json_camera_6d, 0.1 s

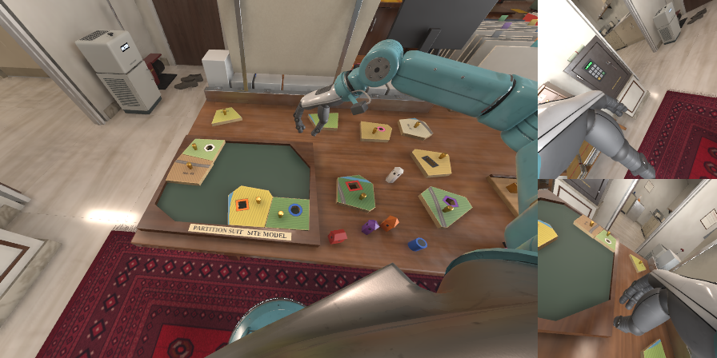R 116 -147 530, -3 58 81, -86 -43 27, 23, tips 15 28 125, 24 66 126, 6 66 125. L -483 329 -82, 0 58 81, 87 40 -28, 96, tips 15 12 123, 21 -106 124, 4 -106 125. Base. Head -22 54. Camera 434, 0 -58 -81
{"right": {"position": [0.116, -0.147, 0.530], "rotation": [-0.505, 0.693, -0.514, -0.863, -0.425, 0.274], "gripper": 0.023, "thumb": [0.015, 0.028, 0.125], "index": [0.024, 0.066, 0.126], "middle": [0.006, 0.066, 0.125]}, "left": {"position": [-0.483, 0.329, -0.082], "rotation": [0.490, -0.709, 0.507, 0.872, 0.399, -0.284], "gripper": 0.096, "thumb": [0.015, 0.012, 0.123], "index": [0.021, -0.106, 0.124], "middle": [0.004, -0.106, 0.125]}, "base": [0.000, 0.000, 0.000], "head": [-0.383, 0.951]}

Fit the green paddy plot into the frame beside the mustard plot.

{"right": {"position": [0.144, -0.179, 0.554], "rotation": [-0.680, 0.591, -0.434, -0.733, -0.563, 0.381], "gripper": 0.023, "thumb": [0.015, 0.028, 0.125], "index": [0.024, 0.066, 0.126], "middle": [0.006, 0.066, 0.125]}, "left": {"position": [-0.483, 0.329, -0.082], "rotation": [0.490, -0.709, 0.507, 0.872, 0.399, -0.284], "gripper": 0.096, "thumb": [0.015, 0.012, 0.123], "index": [0.021, -0.106, 0.124], "middle": [0.004, -0.106, 0.125]}, "base": [0.000, 0.000, 0.000], "head": [-0.383, 0.950]}
